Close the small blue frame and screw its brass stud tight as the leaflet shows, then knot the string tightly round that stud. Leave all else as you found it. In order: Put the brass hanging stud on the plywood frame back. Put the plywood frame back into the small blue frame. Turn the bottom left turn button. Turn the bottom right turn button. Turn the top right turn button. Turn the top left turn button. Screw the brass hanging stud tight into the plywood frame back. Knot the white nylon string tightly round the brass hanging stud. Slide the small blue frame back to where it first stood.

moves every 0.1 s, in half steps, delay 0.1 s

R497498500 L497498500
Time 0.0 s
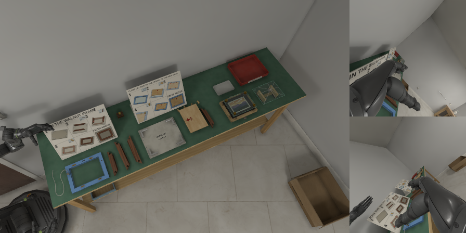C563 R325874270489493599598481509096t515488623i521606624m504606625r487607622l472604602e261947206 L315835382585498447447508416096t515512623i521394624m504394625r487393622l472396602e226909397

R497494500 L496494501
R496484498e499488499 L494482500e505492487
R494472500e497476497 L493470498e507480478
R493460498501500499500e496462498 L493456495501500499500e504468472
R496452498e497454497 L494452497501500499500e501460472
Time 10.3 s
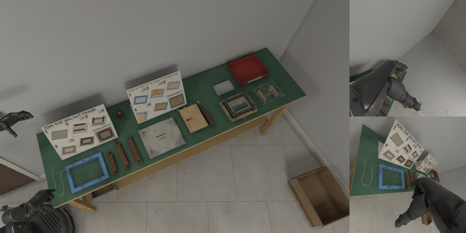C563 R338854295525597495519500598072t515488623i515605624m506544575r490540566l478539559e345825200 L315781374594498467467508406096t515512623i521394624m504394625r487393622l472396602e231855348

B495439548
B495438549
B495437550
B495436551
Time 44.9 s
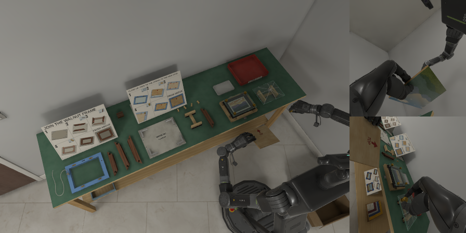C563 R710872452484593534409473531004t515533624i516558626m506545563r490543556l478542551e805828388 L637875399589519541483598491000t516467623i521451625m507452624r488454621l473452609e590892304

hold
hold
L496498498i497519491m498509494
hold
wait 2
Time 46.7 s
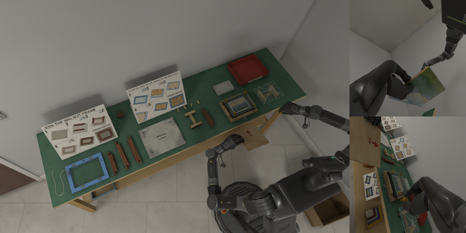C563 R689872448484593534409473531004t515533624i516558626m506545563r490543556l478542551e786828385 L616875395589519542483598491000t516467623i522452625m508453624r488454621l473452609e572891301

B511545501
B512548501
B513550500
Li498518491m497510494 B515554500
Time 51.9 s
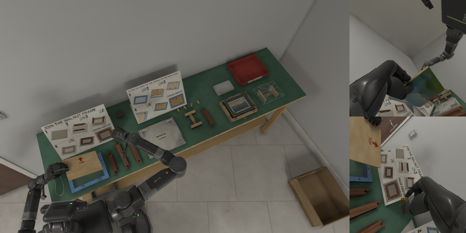C563 R413872398484593534408473529004t515533624i516558626m506545563r490543556l478542551e510828336 L342875344588519543483598491000t515467624i521451625m502453624r488454621l473452609e297891248

R484530479502480490500 L493532495497500506500t499471487i497516492m503508495
R478542474502472487500 L490544495497500508500
R473550468502466485500 L487550495495500510500i497515493m501509494r501504498
R470554465502462482500 L489548497495500510500i496513494m498511493
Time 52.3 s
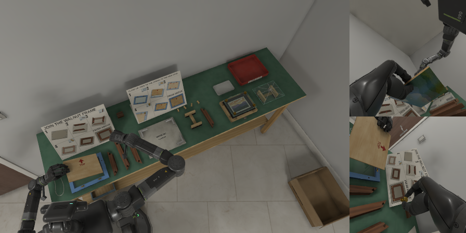C563 R410879394485593533403479515004t515533624i516558626m506545563r490543556l478542551e509830338 L340882343587524543479597489000t515467623i523452625m507452624r487453621l473451609e297891248

R469556463501462480500 L490538498
R469554466502462482500 L494526497498502504500i495512495m502509495
R472552466502464482500 L497512497t500470487i493509496
R474548469502466485500 Li494511496m502508495
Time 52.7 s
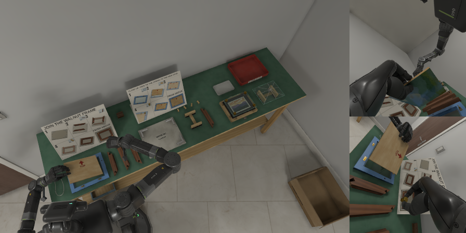C563 R404891387490595531401493487004t515533624i516558626m506545563r490543556l478542551e502835345 L339890343586529542474596487000t514467623i523451625m502453624r488453621l473451609e297891248

R480536475502474487500 Li496516493
R485524481500482492500 Lt502471488i497517492
hold
R497502494
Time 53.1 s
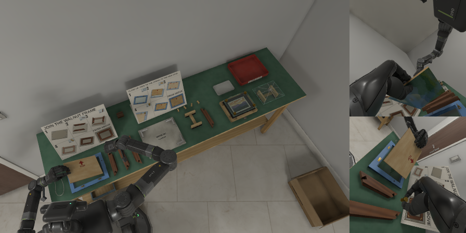C563 R401897384491595530404500474004t515533624i516558626m506545563r490543556l478542551e498837348 L339890343586529542474596487000t514467623i522451625m502453624r488454621l473451609e296891248

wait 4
Lm503509494
hold
hold
hold
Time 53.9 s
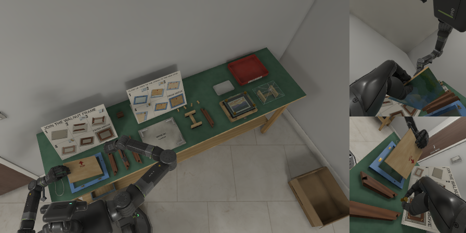C563 R401897383492595530404500473004t515533624i516558626m506545563r490543556l478542551e498837349 L339890343586529542474596487000t514467623i522451625m502453624r488454621l473451609e296891248

hold
R500498497
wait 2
L499502499500500500500
L500508500499502501500t503471488m503510494
L500516503498504504500
L500522503497506506500
L500524503498508504500
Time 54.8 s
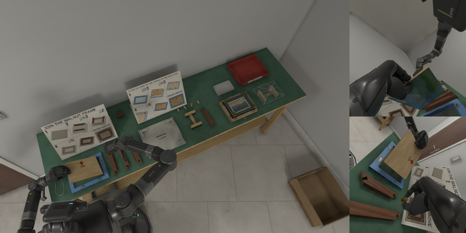C563 R401897383492595530404500473004t515533624i516558626m506545563r490543556l478542551e498837348 L339892344586531540472595487000t514467623i522451625m503453624r488454621l473451609e296891250

L501524504498506504500
L501520504500504503500
L500516503500502503500
R500496497 L500512503
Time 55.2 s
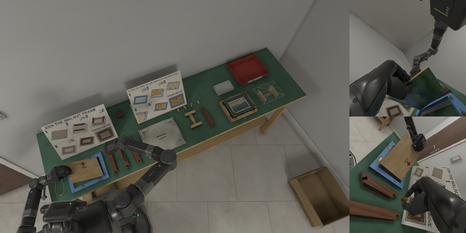C563 R401897383492595530404500473004t515533624i516558626m506545563r490543556l478542551e498837348 L339897344587534537469594487000t514467623i522451625m503453624r488454621l473451609e297890253

L498508504
L500504506
L500502506
L498502504
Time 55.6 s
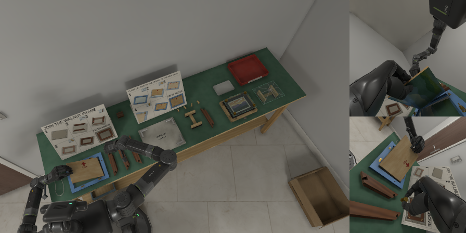C563 R401897383492595530404500473004t515533624i516558626m506545563r490543556l478542551e498837348 L339899346587534536468594487000t514467623i522451625m503453624r488454621l473451609e297890255

L496504501
L494508497
L496512496
L495512494t504471488i497518492m502511493r501503498
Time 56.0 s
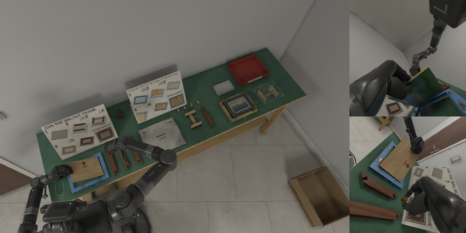C563 R401897383492595530404500473004t515533624i516558626m506545563r490543556l478542551e498837348 L338901346587534536468594487000t514467623i522451625m503453624r488454621l473451609e298890256

L495512494
L495514494
L495516494
L495516494498498504500m500509494r500502499
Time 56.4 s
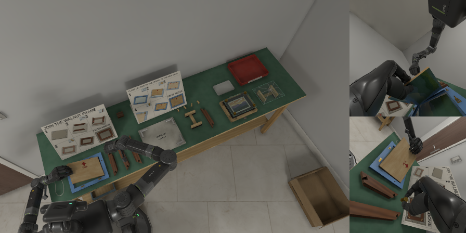C563 R401897383492595530404500473004t515533624i516558626m506545563r490543556l478542551e498837348 L338903346587534536468594487000t515467624i521452625m505453623r488454621l473451609e298891256

L495518494497498506500
L495520494497500506500
L493522495497500506500
L493522495495500510500
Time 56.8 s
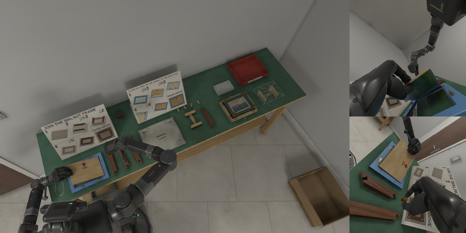C563 R401897383492595530404500473004t515533624i516558626m506545563r490543556l478542551e498837348 L337907345586537536466593486000t515468624i521452625m506453623r488454621l473451609e298891256

L495522494495500513500
L496520496495500515500t504469487i498515493
L497520497494500517500
L497518497492500518500t505468486i498513494m499508495
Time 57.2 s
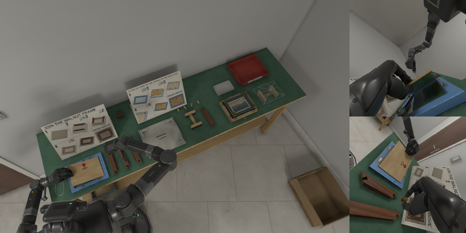C563 R401897383492595530404500473004t515533624i516558626m506545563r490543556l478542551e498837348 L336912344583544535459590483000t514469624i521453624m506453623r488454621l473451609e297890255

L497518497492500515500
L499514499495500513500i497511495r500501500
L499510499495500510500
hold
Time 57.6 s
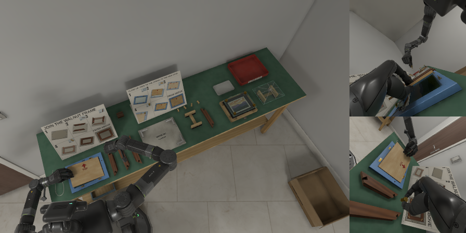C563 R401897383492595530404500473004t515533624i516558626m506545563r490543556l478542551e498837348 L335916344578553533451585480001t516470624i523454624m508452623r488454621l473451609e295888255

L500502497i494508496r500502499
hold
Lt503466485i496510495r501502499
Li498513494m497511494
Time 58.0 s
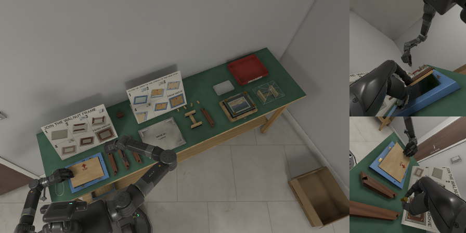C563 R401897383492595530404500473004t515533624i516558626m506545563r490543556l478542551e498837348 L335916344577554533450584479002t516470624i521453624m508452623r487454621l473451609e295888255

hold
Li496511495
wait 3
L501502499
L501504501498500504500
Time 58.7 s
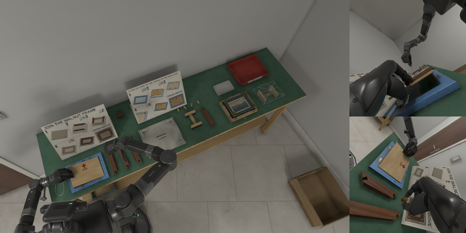C563 R401897383492595530404500473004t515533624i516558626m506545563r490543556l478542551e498837348 L335916344577554533450584479002t517470624i524453625m507451623r488454621l473451609e295888255

L503504503497500506500t502475491i496510496m498509495
L504504502497498508500t500491498i498503499m499503499r500501500
L504504502495498510500t500501500i500499500m501499500r500499500l500499500
L501504499494496514500m502498500l500498500
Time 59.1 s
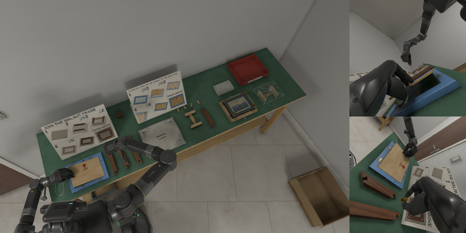C563 R401897383492595530404500473004t515533624i516558626m506545563r490543556l478542551e498837348 L335918344575557533448582477006t517473625i523453625m506452623r488454621l473451609e294888254

L501500499492496515500t500497499i501500500m501499500l500499500
L503500497492494518500t500497499i501498501m501499500r500499500
R500498497 L503500497492496518500t500499499i502495501m501496500r500496500l500496500
L504500499491496519500t499503499i500483500m500488501r500483502l499486501
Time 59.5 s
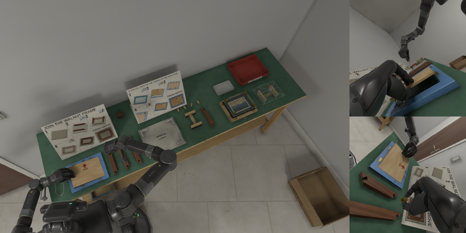C563 R401897383492595530404500473004t515533624i516558626m506545563r490543556l478542551e498837348 L335919345569565532441576472010t516476625i524452625m507450623r488452621l473450609e292887252

L506498500491498519500t499507499i499475499m500488501r500479502l499483501
L507498502491500522500i497479496m499486501r500485500l499486500e483486499
L504500502489500524500t499500500i497494500m498494502r500496499l500494499
L504500502489500524500t499503500i498498501m497492501r500495499l501493500
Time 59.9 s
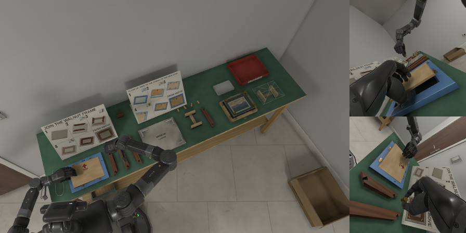C563 R401897383492595530404500473004t515533624i516558626m506545563r490543556l478542551e498837348 L336919345559576528431565467035t516482624i523429623m507435624r488432622l472432609e289884251

L503498500489500521500t499510500i499495502m498490501r500490500l501489500
L504496499491500519500t499512500m499491500r500491500
L503496500491500519500t499511500i500496500
L500498500492500518500t499511500
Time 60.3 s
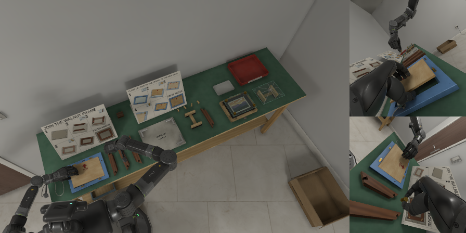C563 R401897383492595530404500473004t515533624i516558626m506545563r490543556l478542551e498837348 L337919345546586522422551463047t515485624i521424626m504424626r488423622l473421609e284879253

L499498499492500515500t499512500i500498500m500497500r500498500l500498500
R499498499 L497498497494500514500t500512499i500497500r500497500l500497500
L495500494494500511500t500511499
L492502494497500508500
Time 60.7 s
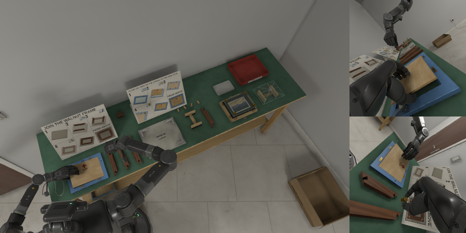C563 R401897383492595530404500473004t515533624i516558626m506545563r490543556l478542551e498837348 L337919345538591518418542461055t515491624i521421625m504421626r488421622l473419609e282877255

L492502494497500506500t500507500
L492502494498500504500t500505501
L492500494t500504501
L490498493t500503500
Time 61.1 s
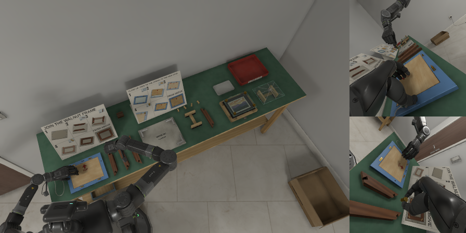C563 R401897383492595530404500473004t515533624i516558626m506545563r490543556l478542551e498837348 L336919345534592517417538460059t515495624i521421625m504421626r488420622l473418609e281875255

L489492491t500502500
L490474493t500501500
L493456495502500496500t500496500
L497442497503500494500t500492500
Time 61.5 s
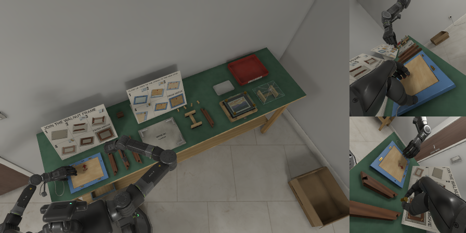C563 R401897383492595530404500473004t515533624i516558626m506545563r490543556l478542551e498837348 L334916344534592517417538460061t515497624i521421625m504421626r488420622l473418609e280874254

L499438496503500494500t500492500
L497446497503500494500t500493500
L499462499
L500482497
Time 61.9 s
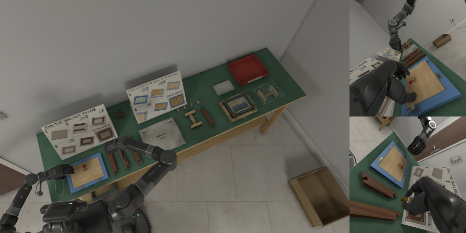C563 R401897383492595530404500473004t515533624i516558626m506545563r490543556l478542551e498837348 L333905343538591518418542460051t515487624i521421625m504421626r488420622l473418609e277870253

hold
hold
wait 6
L503496500501500499500
L510494502504500496500
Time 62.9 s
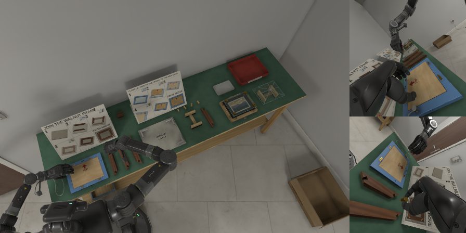C563 R401897383492595530404500473004t515533624i516558626m506545563r490543556l478542551e498837348 L333904343538591518418542460050t515486624i521421625m504421626r488420622l473418609e277870253

L521492505510498493500
L534488510516496488500e507512493
L543482515522492485500e509514492
L550474516525490483500e512518489
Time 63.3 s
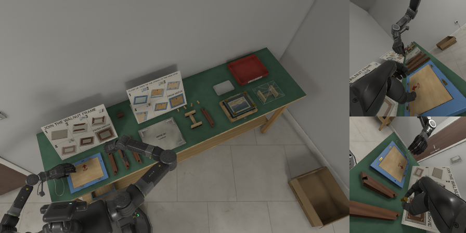C563 R401897383492595530404500473004t515533624i516558626m506545563r490543556l478542551e498837348 L338903345543587526422550462050t515486624i521421625m504421626r488420622l473418609e278871253

L556470517528486480500e515524486
L556464519529480476500e518526484
L553462519528474474500e521528481
L549458518528470474500e524530478
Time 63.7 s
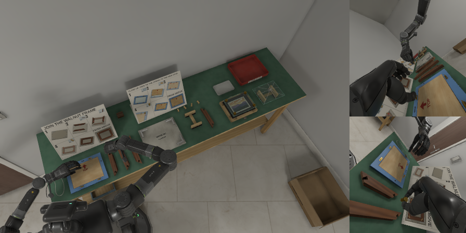C563 R401897383492595530404500473004t515533624i516558626m506545563r490543556l478542551e498837348 L349896350550574546434567465050t515486624i521421625m504421626r488420622l473418609e280875250

L540460514525464474500e527534476
L529464511521458475500e528536474
L518470508514454477500e530536470
L507480502507452480500e532534470
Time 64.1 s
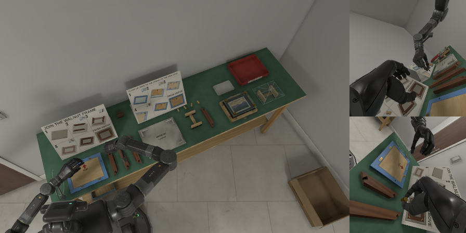C563 R401897383492595530404500473004t515533624i516558626m506545563r490543556l478542551e498837348 L357888354545555570459583461050t515486624i521421625m504421626r488420622l473418609e286883245

L499492493498450483500e535532468
L492504486491450487500e535532465
L487520477481452491500e534530466
L486532467473454495500e534528466
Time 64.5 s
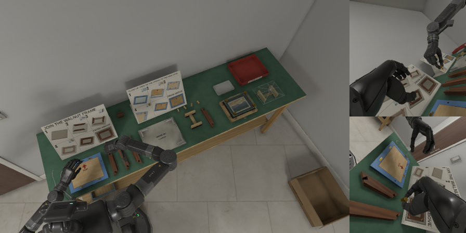C563 R401897383492595530404500473004t515533624i516558626m506545563r490543556l478542551e498837348 L355888353528555579479584449050t515486624i521421625m504421626r488420622l473418609e291887240

L488542457468460497500e533524467
L490546447463464501500e533520467
L493550442462472503500e530516470
L497550438460478504500e528514471
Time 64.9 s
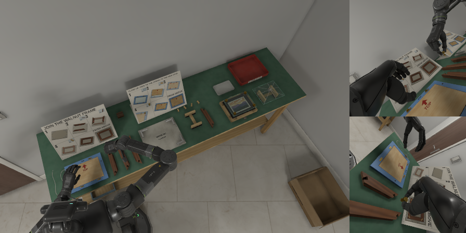C563 R401897383492595530404500473004t515533624i516558626m506545563r490543556l478542551e498837348 L353896344509571569496570429050t515486624i521421625m504421626r488420622l473418609e297892233

L500548438460482504500e525512474
L503540441463486504500e522510480
L505532444467492503500e519508482
L505526452473496503500e515508484
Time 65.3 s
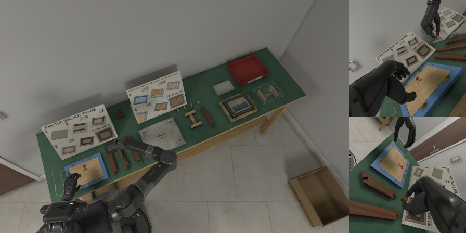C563 R401897383492595530404500473004t515533624i516558626m506545563r490543556l478542551e498837348 L352906332500587550504550413050t515486624i521421625m504421626r488420622l473418609e302894228

L503520462480498502500
L501512475486498502500
L501506486
hold
